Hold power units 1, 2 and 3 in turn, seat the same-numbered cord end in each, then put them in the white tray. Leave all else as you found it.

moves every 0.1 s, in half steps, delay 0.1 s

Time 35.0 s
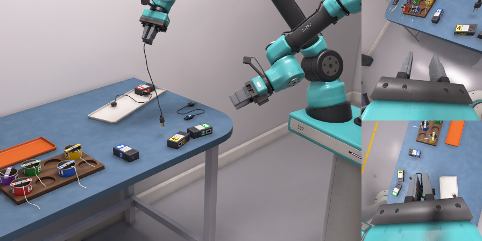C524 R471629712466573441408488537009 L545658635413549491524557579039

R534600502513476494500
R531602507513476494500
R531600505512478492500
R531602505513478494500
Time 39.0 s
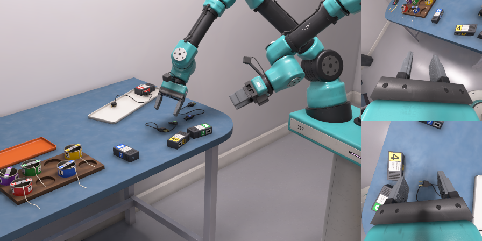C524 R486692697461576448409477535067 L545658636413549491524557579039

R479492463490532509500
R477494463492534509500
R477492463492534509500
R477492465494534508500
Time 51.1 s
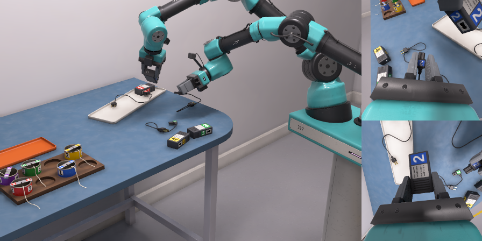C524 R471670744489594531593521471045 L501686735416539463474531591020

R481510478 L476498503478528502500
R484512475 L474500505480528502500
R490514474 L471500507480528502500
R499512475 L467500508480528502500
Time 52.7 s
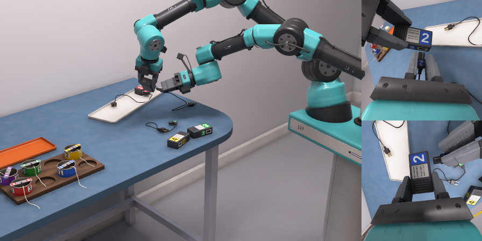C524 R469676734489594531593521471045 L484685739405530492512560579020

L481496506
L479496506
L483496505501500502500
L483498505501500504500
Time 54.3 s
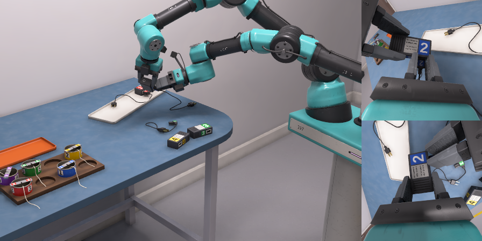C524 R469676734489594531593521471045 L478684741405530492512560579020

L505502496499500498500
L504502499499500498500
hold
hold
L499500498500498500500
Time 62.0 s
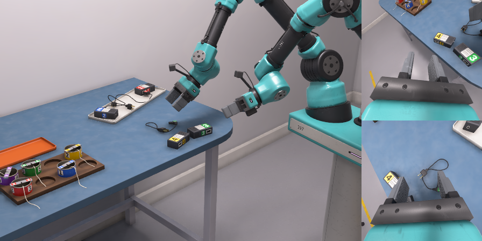C524 R495689706432568473462499592067 L540679663411543482501541591035

R586534458501476496500
R577544463501478496500
R551546476501484496500
R524538489499492498500
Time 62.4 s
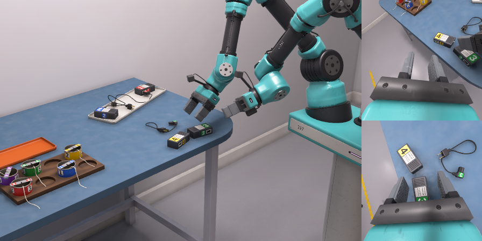C524 R513697697440570462446500584067 L541679663411543482501541591035

R509524495 L500502500
hold
hold
hold
R494514493
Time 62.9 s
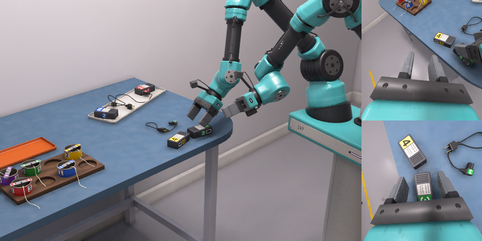C524 R515701696441571460444500583067 L541680663411543482501541591035

R488528489
R486532489
R491530492
R494528495
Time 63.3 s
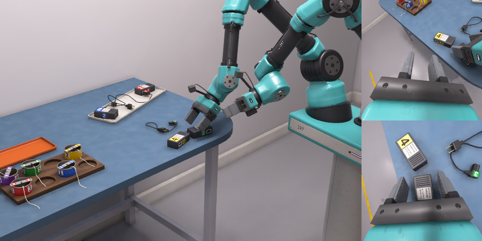C524 R513706694441571460444500583067 L541680663411543482501541591035

R495524497
R495516497
R498510499
R498504501
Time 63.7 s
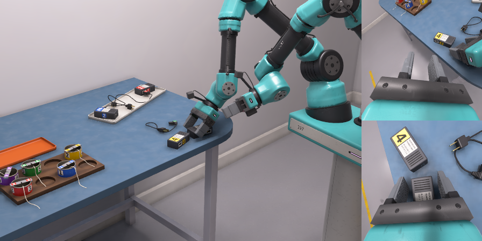C524 R512711693441571460444500583067 L541680663411543482501541591035

hold
hold
R500500500500500500460
R500500500500500500460
R500500500500500500460
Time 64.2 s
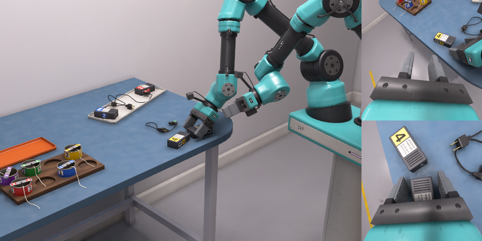C524 R512712693441571460444500583066 L541680663411543482501541591035

R500500500500500500460
R500500500500500500460
R500500500500500500490
R500500500500500500490
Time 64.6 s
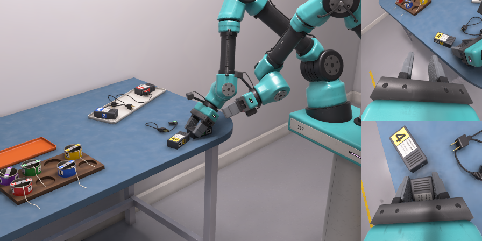C524 R512712693441571460444500583045 L541680663411543482501541591035

R500500500500500500490
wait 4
R500486500 L508500493
R498468501 L518500484
R496442507504502501500 L530500474
R491426517508502500500 L539500470502498499500
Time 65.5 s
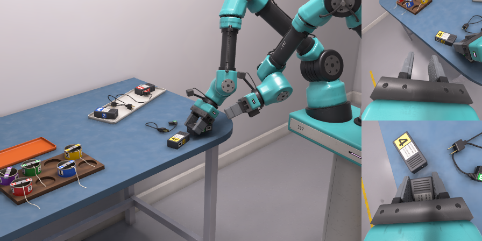C524 R511707693441571461444500583045 L543680661411543482501541591035

R488434522512502497500 L540500480506494498500
R486458525513502494500 L533506499507492496500
R486474523513502494500 L511508524507492496500
R489482518511502495500 L488508543508492498500
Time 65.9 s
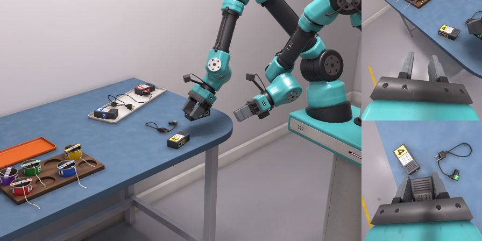C524 R509695699442575469446493584045 L551680659413545480498537593035

R489484518511502495500 L475508551508492498500
R490486515511502495500 L473508550507494496500
R489488518511502495500 L470508548505496496500
R491490517510502493500 L470510546504496499500
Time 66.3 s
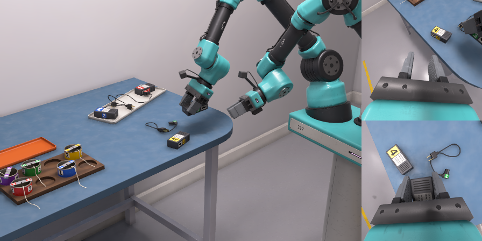C524 R506691703444579477448487584045 L546682669415548478494532595035

R488490522512504492500 L468510547506496498500
R486488525516504491500 L468510547506496498500
R484486530519504486500 L467510545504496499500
R484486536522506481500 L467510545503496497500
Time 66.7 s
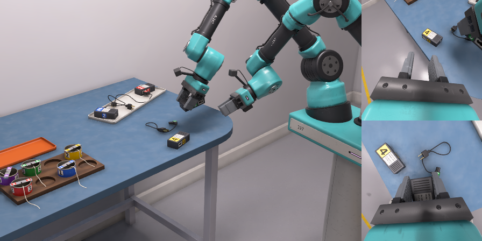C524 R504689707447584486449482584045 L539684678416550477491529595035

R482488539525506478500 L467510545504496499500
R482490539526506476500 L467510545504498499500
R484490538524506474500 L467512545504498499500
R484490538523508472500 L465512544504496499500
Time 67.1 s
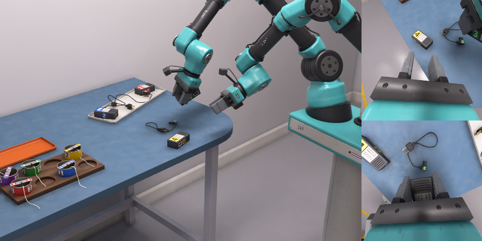C524 R500686717464593507450474583045 L531687690418552476489526596035

R484492538523508470500 L465514544
R485492534518506470500 L466512541504498499500
R485494534515506466500 L464514542
R487494533515508466500 L464514542502498499500
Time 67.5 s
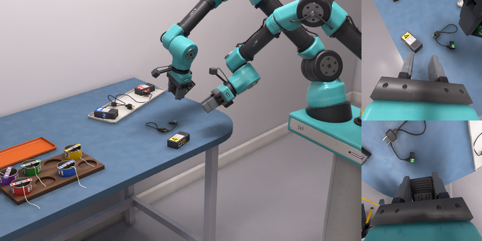C524 R497685724483596522449473582045 L524689698419553475486524596035

R487494533513506465500 L464516542502498499500
R485494534508506464500 L464516542502498499500
R485496534506506465500 L464518540
R485496534504504465500 L464518540502500499500
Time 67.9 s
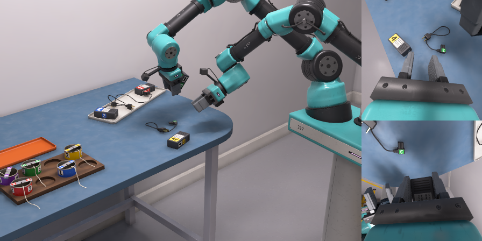C524 R493683733514594531447481583045 L515693709420554474485523596035

R485496534500504465500 L464518540504500499500
R483498534497502463500 L464518540
R483500534496502464500 L465520537
R484504532492502465500 L465520535500500500500
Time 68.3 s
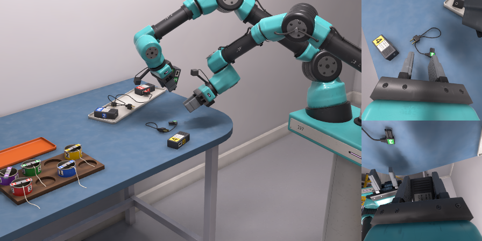C524 R490683740540587530446496584045 L507698717420555475485522596035

R487508527492500473500 L472516527
R491510517495500483500 L480512518
R496506507498500492500
L498502501
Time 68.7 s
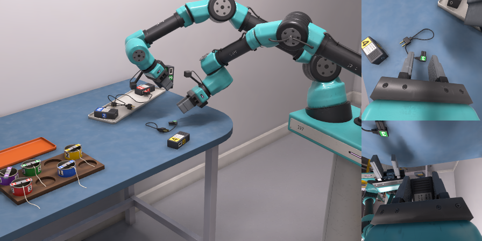C524 R488684745555579525447510584045 L502701723420555475484522596035

hold
hold
L490518501499500502500
L481538499
L482546497
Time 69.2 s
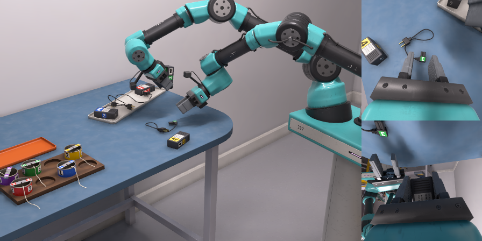C524 R488684745555579525447510584045 L501702723420554475484522596035

L486538496
L491530498
L493516498
L498506499
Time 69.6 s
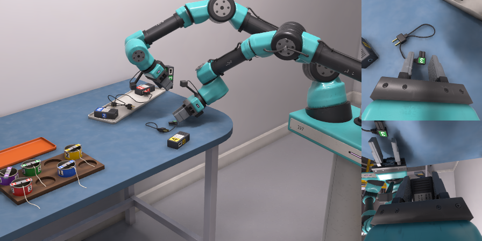C524 R488685745555579525447510584045 L498711722420554474484522596035

hold
hold
L500500500498500501465
hold
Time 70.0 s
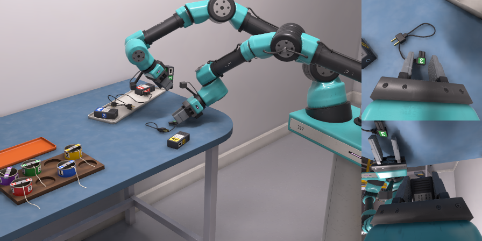C524 R488685745555579525447510584045 L497712722420554474484522596035

hold
hold
hold
hold
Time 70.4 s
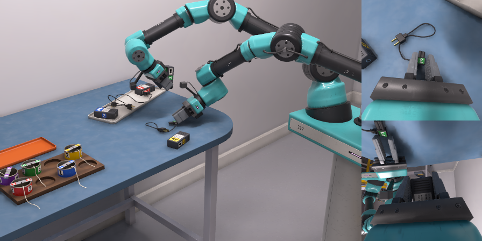C524 R488685745555579525447510584045 L497712722419553474484523596020

hold
hold
R501500498 L500484500
R501502498 L500466500500502500500
R503504495 L503436497494506502500
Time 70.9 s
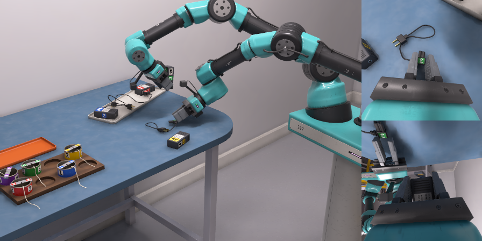C524 R488685745555579525447510584045 L497709722419553474484523596020

R506508492 L507418496487508504500
R507508489 L509418495479512508500
R506508492 L512436492474518510500
R506506492 L512452492470520511500
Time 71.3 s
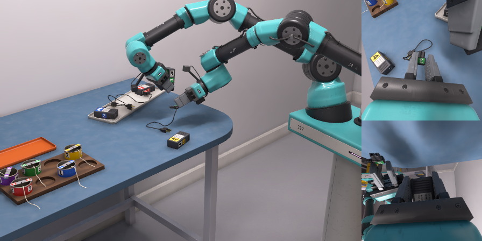C524 R489686743555579525447510584045 L499695721416548475490531594020

R507506489 L512460492470520513500
R507506489 L512468492470518513500
R507504489 L512472492470518511500
R505504490 L513478494470520511500
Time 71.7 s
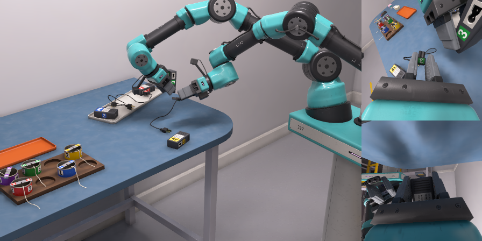C524 R490688741555579525447510584045 L502685719408534480501554584020

R505504490 L515478494470520513500
R507504489 L513480494472518512500
R507504489 L513482494470518511500
R507504489 L513484494470520511500
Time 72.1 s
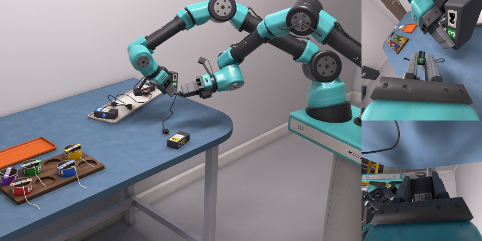C524 R492689739555580525447510584045 L505680717403522488507572569020

R507502489 L513484496470520511500
R507502489 L513486496470518511500
R507502489 L512488497470518513500
R507502489 L512490497472520512500
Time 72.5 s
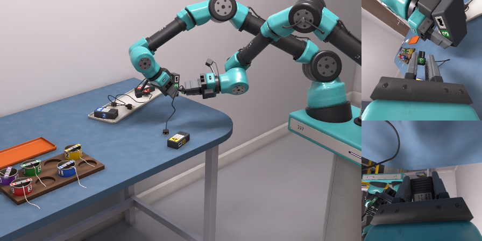C524 R494690736555579525447510584045 L508677717401512499510587549020

R507502488 L512490499472520510500
R507500488 L513490500470520511500
R507500489 L513494500470520511500
R507500489 L513494500470520511500
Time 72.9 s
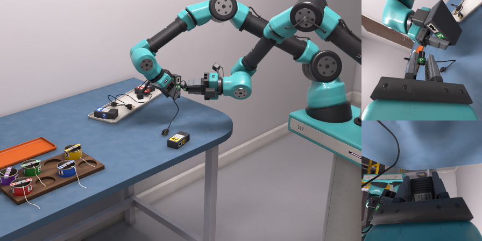C524 R495690734555580525447510584045 L510675716401505512508596527020

R507500489 L511494501470520513500
R507500489 L509496502472520512500
R507500489 L509498503472520510500
R505498488 L507498508470520511500
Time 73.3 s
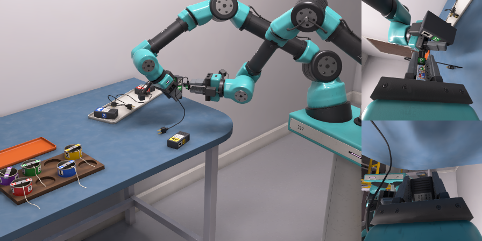C524 R497691731555580525447510584045 L513674717404501527502600504020

R505498488 L504498513472518510500
R506498492 L499502517479514508500
R505498494 L494502521487510506500
L494502514492504502500
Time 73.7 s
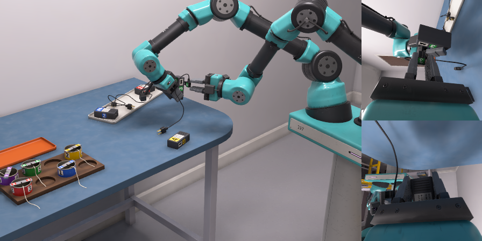C524 R498690729555580525447510584045 L513674720408500538494599486020

hold
hold
L498500501498500501500
L494500500494500502500
L492500500493500504500
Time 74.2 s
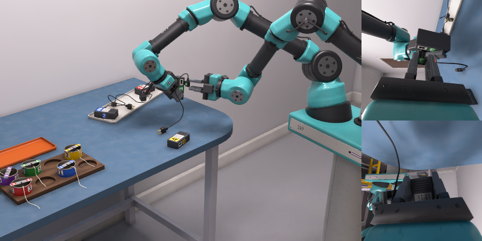C524 R498690729555580525447510584045 L512674721408501539494598483020

L492500502495498504500
L492502509496498501500
L491502517
L489502518
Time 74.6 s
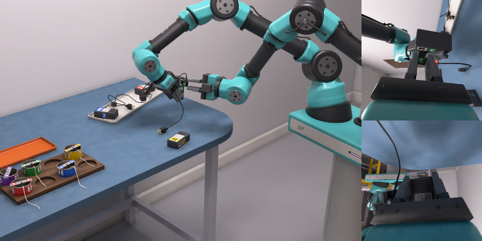C524 R498690729555580525447510584045 L510674722408501538492597479020

L490502515499500498500
L490502515
L489502518498500499500
L489504518495502497500
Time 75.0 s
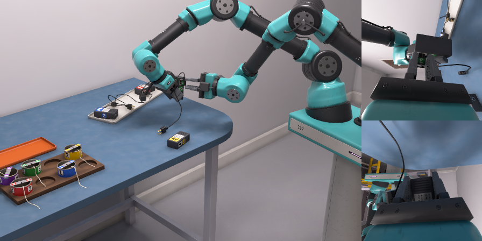C524 R498690729555579525447511584045 L508674725407501538493597478020

L487504520
L487504520498502499500
L487502519498502499500
hold
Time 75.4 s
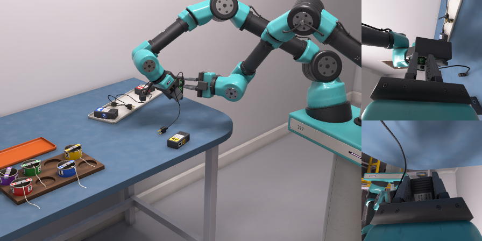C524 R497690730556579524446512583045 L507675728407503537494597476020

hold
L497502505500504500500
L501500498502504501500
L503500491505504503500
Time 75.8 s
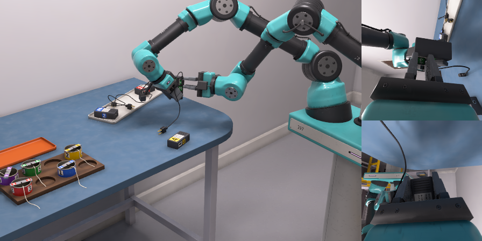C524 R498690730556579524446513583045 L507675728407503537494597476020

L507500488505502503500
L505500490503502503500
L502498493502500501500
hold
